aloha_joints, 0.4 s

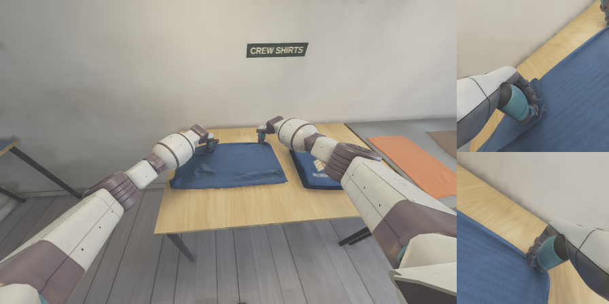R joints 70 30 -75 46 57 -39 24, 926 -316 22, 0 1 -100, 100 0 0, 0, tips 20 48 154, 32 61 154, 5 62 154. L joints 62 18 -63 61 34 -51 33, 873 50 23, 1 0 -100, -98 18 -1, 7, tips 23 -49 150, 30 -73 152, 6 -80 153. Torso joints 562. Base. Head -5 45. Camera 118 -7 745, 70 -6 -71, -9 -100 0
[1.079, 0.313, -1.099, 1.061, 0.589, -0.897, 0.585, 0.06, 0.023, -0.049, 0.150, 0.030, -0.073, 0.152, 0.006, -0.080, 0.153, 1.227, 0.516, -1.304, 0.797, 0.999, -0.674, 0.426, 0.00, 0.020, 0.048, 0.154, 0.032, 0.061, 0.154, 0.005, 0.062, 0.154, 0.562, 0.000, 0.000, 0.000, -0.089, 0.786]

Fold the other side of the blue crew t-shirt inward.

[1.078, 0.312, -1.099, 1.057, 0.588, -0.894, 0.583, 0.11, 0.022, -0.044, 0.152, 0.030, -0.075, 0.153, 0.006, -0.079, 0.154, 1.227, 0.514, -1.304, 0.794, 0.999, -0.672, 0.425, 0.00, 0.024, 0.076, 0.143, 0.028, 0.043, 0.147, 0.006, 0.054, 0.150, 0.562, 0.000, 0.000, 0.000, -0.089, 0.785]
